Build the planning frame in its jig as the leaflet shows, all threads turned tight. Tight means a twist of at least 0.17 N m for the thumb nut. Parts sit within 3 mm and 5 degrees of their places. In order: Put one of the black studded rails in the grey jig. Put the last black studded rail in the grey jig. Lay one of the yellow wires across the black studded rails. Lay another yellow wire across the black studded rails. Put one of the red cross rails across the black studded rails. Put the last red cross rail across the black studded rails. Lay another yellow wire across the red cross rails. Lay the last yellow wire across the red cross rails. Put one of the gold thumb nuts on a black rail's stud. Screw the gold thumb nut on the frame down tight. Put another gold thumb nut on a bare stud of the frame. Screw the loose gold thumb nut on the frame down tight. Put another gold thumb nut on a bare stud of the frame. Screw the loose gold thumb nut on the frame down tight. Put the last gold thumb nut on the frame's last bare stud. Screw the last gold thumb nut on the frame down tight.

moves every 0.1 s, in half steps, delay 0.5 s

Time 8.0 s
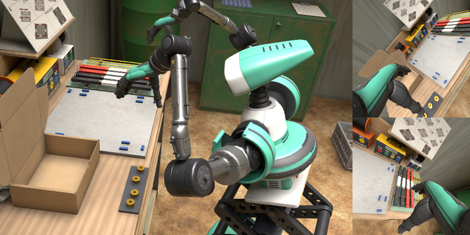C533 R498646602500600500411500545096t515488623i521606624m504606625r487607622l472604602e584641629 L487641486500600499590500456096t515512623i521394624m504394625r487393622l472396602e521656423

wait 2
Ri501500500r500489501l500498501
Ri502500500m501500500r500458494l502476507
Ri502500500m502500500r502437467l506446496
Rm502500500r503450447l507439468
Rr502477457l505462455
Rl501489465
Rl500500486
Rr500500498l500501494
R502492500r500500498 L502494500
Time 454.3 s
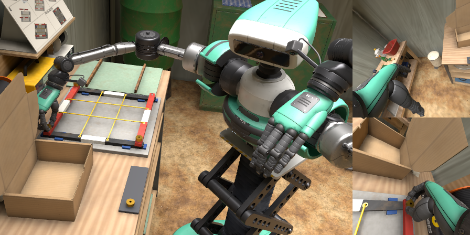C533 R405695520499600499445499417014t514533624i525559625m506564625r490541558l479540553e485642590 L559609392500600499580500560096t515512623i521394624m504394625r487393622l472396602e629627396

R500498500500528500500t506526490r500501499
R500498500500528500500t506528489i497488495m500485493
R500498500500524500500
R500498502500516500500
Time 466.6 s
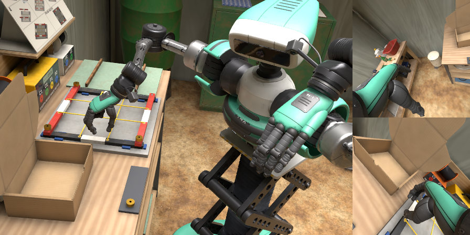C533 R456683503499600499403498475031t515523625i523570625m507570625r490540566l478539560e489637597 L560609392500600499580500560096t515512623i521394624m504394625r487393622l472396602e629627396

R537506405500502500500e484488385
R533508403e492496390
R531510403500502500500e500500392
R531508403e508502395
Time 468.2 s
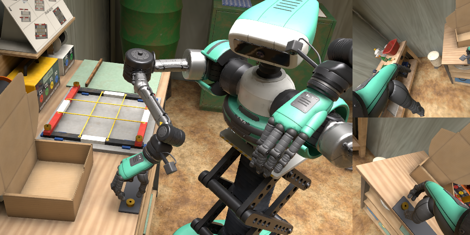C533 R485696445499600500402499480031t515523625i523570625m507570625r490540566l478539560e481636531 L559609392500600499580500560096t515512623i521394624m504394625r487393622l472396602e629627396

R500524502
R502520502
R502516500
R500514500
hold
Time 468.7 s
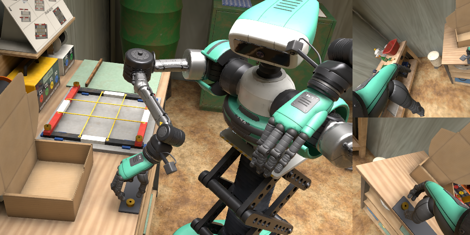C533 R485697445499600500402499479031t515523625i523570625m507570625r490540566l478539560e480637531 L560609392500600499580500560096t515512623i521394624m504394625r487393622l472396602e629627396

R500504502
hold
hold
Rt500504500i500498500m500497500
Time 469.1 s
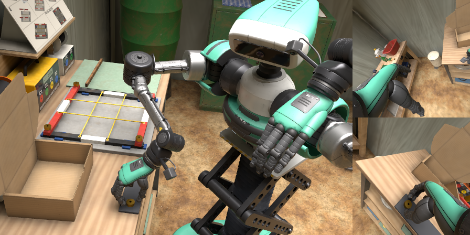C533 R485702446499600500402499479031t515523625i523570625m507570625r490540566l478539560e480639531 L559609392500600499580500560096t515512623i521394624m504394625r487393622l472396602e629627396

Rt500510500i500492500m500491500
Rt500504499i500496500m500497500
Rt501507498i500497499m500497499r500500499l501501499
Rt501510497i500497499m500497498r500500497l501500497
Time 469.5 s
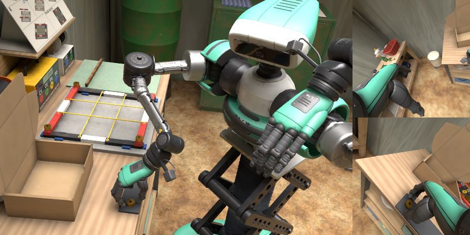C533 R485703446499600500402499479031t515523625i523570625m507570625r490540566l478539560e480640531 L559609392500600499580500560096t515512623i521394624m504394625r487393622l472396602e629627396

Rt501512497i499495499m499495498l501500497
Rm499495498r500500497l501500497
Ri499493498m500494498r500500497l501500497
Rm500494498
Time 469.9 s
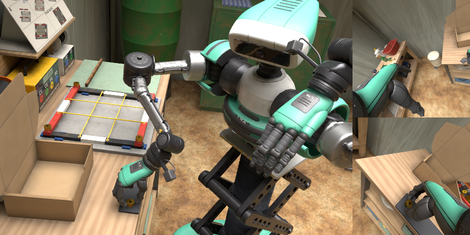C533 R485703446499600500402499479021t515529624i523565625m507565626r490540566l478539560e480640531 L559609392500600499580500560096t515512623i521394624m504394625r487393622l472396602e629627396

Rt500510497r500500497l500500498
Rl500500498
R500494500r500501497
R500474498l500501498
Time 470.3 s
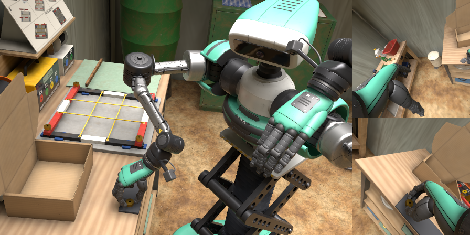C533 R485703446499600500402499479018t515532624i523565625m506564625r490540562l479539556e480640531 L559609392500600499580500560096t515512623i521394624m504394625r487393622l472396602e629627396

R500450500e500472502
R500432502t501511497r499501498e500464506
R500426504e501466508
R501434510500502500500r500501499l500501499
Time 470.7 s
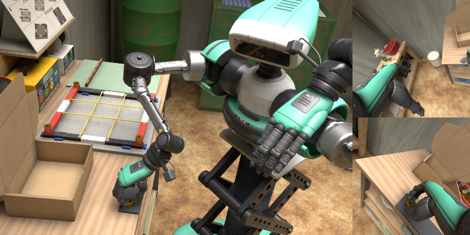C533 R485703446499600500402499479017t515532624i523564625m506564625r490540559l479539553e480640531 L559609392500600499580500560096t515512623i521394624m504394625r487393622l472396602e629627396

R501450514
R499470510r500502499
hold
hold
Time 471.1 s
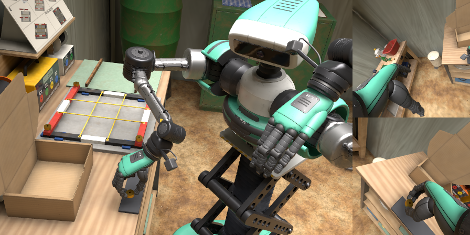C533 R485692446499600500402499479017t515532624i523564625m506564625r490541557l479540552e480635532 L559609392500600499580500560096t515512623i521394624m504394625r487393622l472396602e629627396

hold
R502500500
hold
R502500500
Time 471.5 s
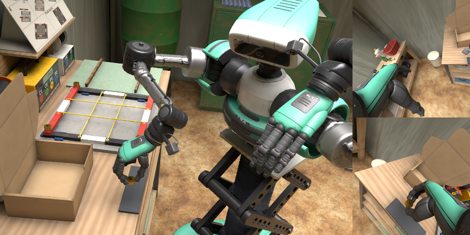C533 R485683448499600500402499480017t515532624i523564625m506564625r490543556l478541551e480631534 L559609392500600499580500560096t515512623i521394624m504394625r487393622l472396602e629627396

hold
R500500500
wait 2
B499499497
B495495487
B489490474
B483485460
B479480449
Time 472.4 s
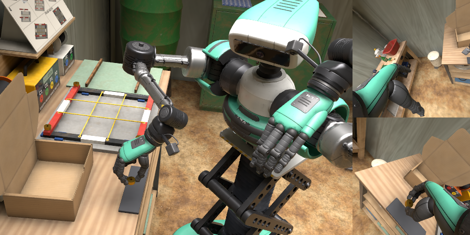C533 R485683448499600500402499480017t515532624i523564625m506564625r490543556l478541551e480631534 L559609392500600499580500560096t515512623i521394624m504394625r487393622l472396602e629627396

B475476439
B471474432
B469474427
B469474426
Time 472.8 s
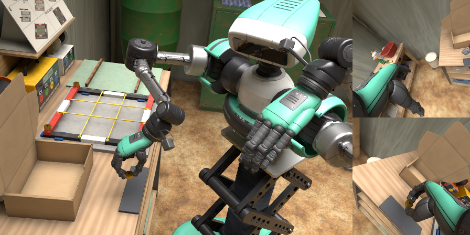C533 R482683457499600500401499486017t515532624i523564625m506564625r490543556l478541551e481631541 L553609397500600500583500556096t515512623i521394624m504394625r487393622l472396602e624627397

B470474427
B471474431
B474476437
B478480446
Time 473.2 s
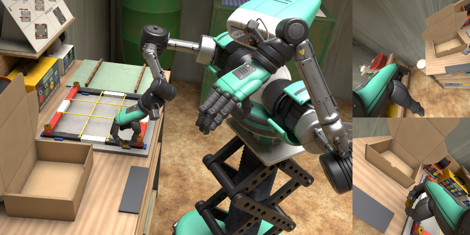C533 R476683495499600500400499505017t515532624i523564625m506564625r490543556l478541551e490631575 L534609423500600499592500539096t515512623i521394624m504394625r487393622l472396602e606627408

B483484457
B488489470
B494494484
hold
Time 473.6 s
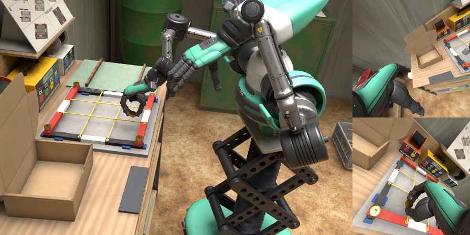C533 R478683538499600500403499526017t515532624i523564625m506564625r490543556l478541551e510631613 L520609455500600499598500518096t515512623i521394624m504394625r487393622l472396602e586627425

hold
hold
hold
hold
